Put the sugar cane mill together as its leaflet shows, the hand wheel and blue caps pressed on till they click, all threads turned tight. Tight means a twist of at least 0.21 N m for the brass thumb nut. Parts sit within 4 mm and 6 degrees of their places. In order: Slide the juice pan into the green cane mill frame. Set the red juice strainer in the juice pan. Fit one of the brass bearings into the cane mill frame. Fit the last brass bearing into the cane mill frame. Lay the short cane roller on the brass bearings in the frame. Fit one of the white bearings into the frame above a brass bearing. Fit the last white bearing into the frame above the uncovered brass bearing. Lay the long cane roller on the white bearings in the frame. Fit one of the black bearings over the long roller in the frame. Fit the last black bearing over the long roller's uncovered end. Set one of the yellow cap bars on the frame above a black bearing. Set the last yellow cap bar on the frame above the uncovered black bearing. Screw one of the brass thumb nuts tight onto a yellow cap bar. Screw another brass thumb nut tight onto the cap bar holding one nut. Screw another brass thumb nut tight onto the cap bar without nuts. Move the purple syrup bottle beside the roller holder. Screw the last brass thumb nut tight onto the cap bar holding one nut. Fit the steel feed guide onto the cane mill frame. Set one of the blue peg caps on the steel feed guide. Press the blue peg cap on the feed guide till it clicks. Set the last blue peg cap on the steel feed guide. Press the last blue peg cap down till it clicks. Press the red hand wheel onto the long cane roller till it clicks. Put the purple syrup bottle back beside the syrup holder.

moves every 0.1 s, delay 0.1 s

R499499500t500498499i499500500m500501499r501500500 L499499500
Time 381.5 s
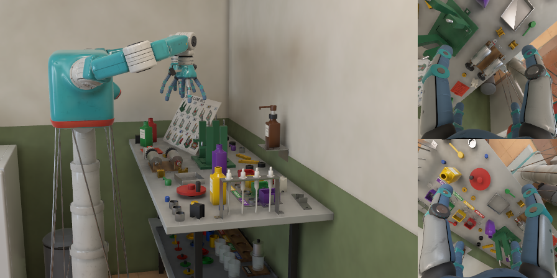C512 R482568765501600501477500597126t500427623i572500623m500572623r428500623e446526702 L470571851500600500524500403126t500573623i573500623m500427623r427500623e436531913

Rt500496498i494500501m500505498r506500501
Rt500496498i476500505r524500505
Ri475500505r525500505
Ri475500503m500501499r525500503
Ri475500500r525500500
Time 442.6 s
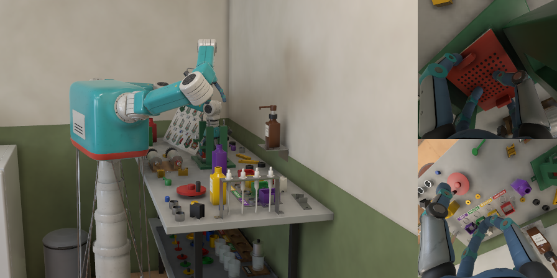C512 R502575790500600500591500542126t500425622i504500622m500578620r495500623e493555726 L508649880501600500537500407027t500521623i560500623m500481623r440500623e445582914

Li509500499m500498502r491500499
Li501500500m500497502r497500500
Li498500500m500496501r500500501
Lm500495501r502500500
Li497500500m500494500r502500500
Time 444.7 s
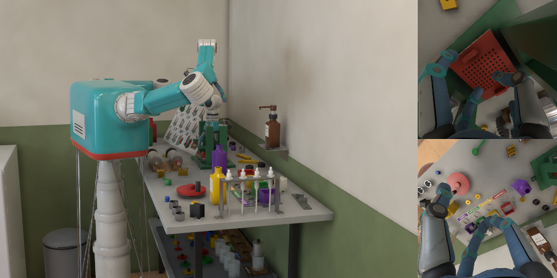C512 R502575790500600500591500542126t500425622i504500622m500578620r495500623e493555726 L508642880500600499537499407026t500520623i565500623m500480623r434500623e445578915

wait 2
L499489500
L499476500
L499458500
L499445499
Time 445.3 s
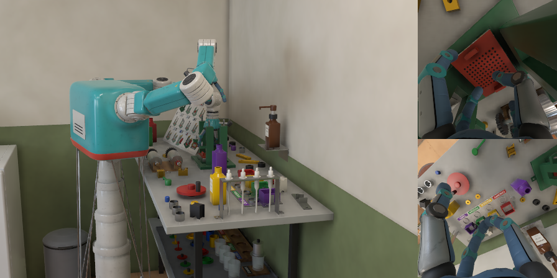C512 R502575790500600500591500542126t500425622i504500622m500578620r495500623e493555726 L508635880500600499537499407026t500520623i565500623m500480623r434500623e445572916

L499437500
L500435500
L500434500
L500433500
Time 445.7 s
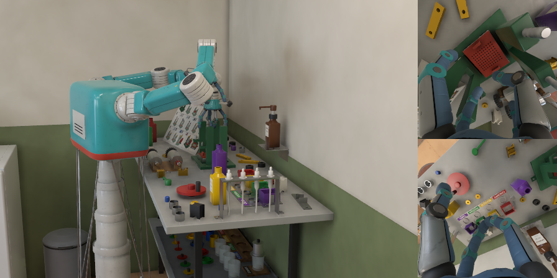C512 R502575790500600500591500542126t500425622i504500622m500578620r495500623e493555726 L508608880500600499537499407026t500520623i565500623m500480623r434500623e444558913

L499435500501500500500
L496439502
L486450509
L475465518
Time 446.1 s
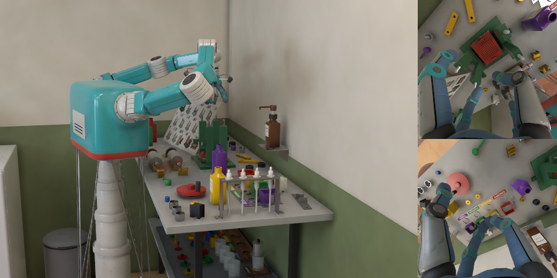C512 R502575790500600500591500542126t500425622i504500622m500578620r495500623e493555726 L507582881500600499537499407026t500520623i565500623m500480623r434500623e441545908

L464482526
L456493530
L451499533
L449499535
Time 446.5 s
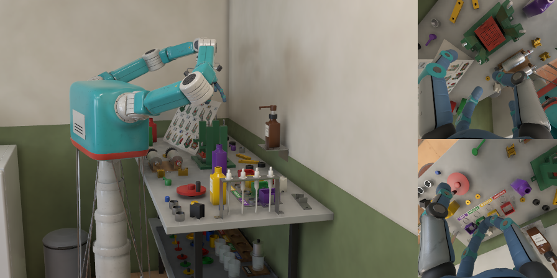C512 R502575790500600500591500542126t500425622i504500622m500578620r495500623e493555726 L491575892501600500537500407026t500520623i565500623m500480623r434500623e430542933

L447499537500500501500
L446499537e455499546
L446499537e452500541
L447499537e450502536
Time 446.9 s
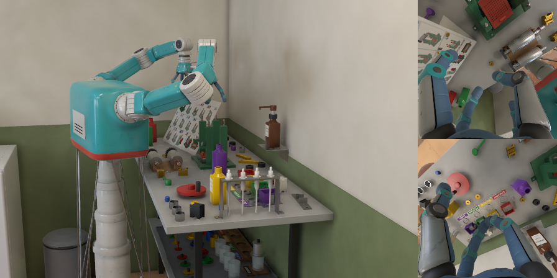C512 R502575790500600500591500542126t500425622i504500622m500578620r495500623e493555726 L469575908501600500537500407026t500520623i565500623m500480623r434500623e410541953

L447499537500500501500
L448499536
L448499536
L448499536
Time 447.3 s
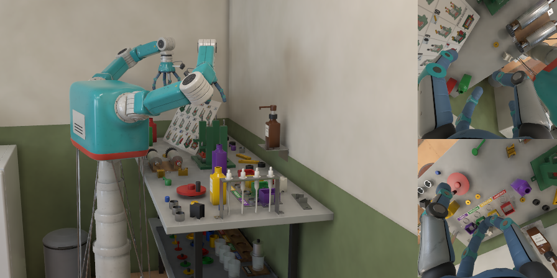C512 R502575790500600500591500542126t500425622i504500622m500578620r495500623e493555726 L446575925501600500537500407026t500520623i565500623m500480623r434500623e386544966

L448499536
L451498535
L460498528
L472499519
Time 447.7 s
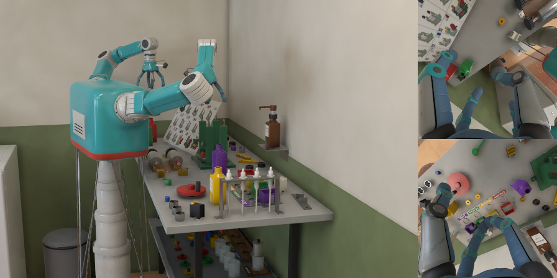C512 R502575790500600500591500542126t500425622i504500622m500578620r495500623e493555726 L424575940501600500537499407026t500520623i565500623m500480623r434500623e360547968

L485499510
hold
hold
L500498500
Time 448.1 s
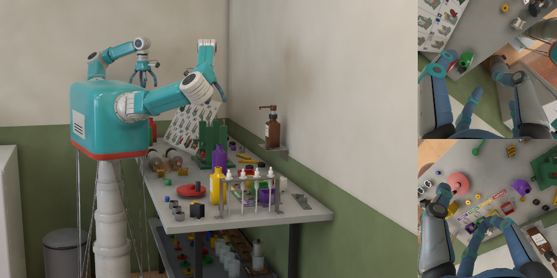C512 R502575790500600500591500542126t500425622i504500622m500578620r495500623e493555726 L419575944500600500537500407026t500520623i565500623m500480623r434500623e355548968

hold
R499498500
R499494500e500496500 L500494500e501496501
R499487499e501490500 L500487500e503493502
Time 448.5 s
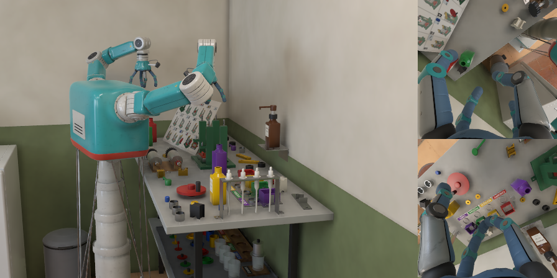C512 R502575790500600500591500542126t500425622i504500622m500578620r495500623e493554726 L419575944500600500537500407026t500520623i565500623m500480623r434500623e356547968

R499480499e501484501 L499480499e504489503
R499475500e501481502 L499476499e506488503
R500475500e501480502 L499475500e507488503
R500477500e500479501 L500476500e506487503
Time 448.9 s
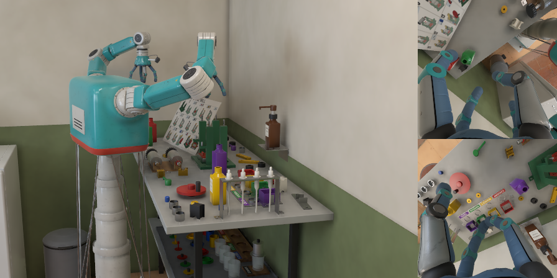C512 R501566790500600500591500542126t500425622i504500622m500578620r495500623e493546727 L419566944500600500537500407026t500520623i565500623m500480623r434500623e358542969

R500478500e499479500 L500478500e505485502
R499480499e499481499 L499480499e503485502
R499480499e500481499 L499480499e503485502
R499479500e500479500 L500479500e504484502
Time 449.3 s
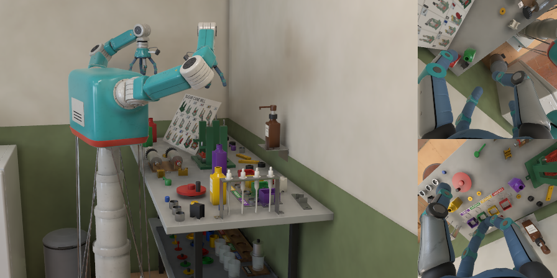C512 R502556790500600500591500542126t500425622i504500622m500578620r495500623e493538727 L419556944500600500537500407026t500520623i565500623m500480623r434500623e360536970

R500477500e500478500 L500477500e504483502
R500477500e500478500 L499477500e503483502
R499476499e499477500 L499476500e502481501
R499478499e500479500 L499478499e501480500
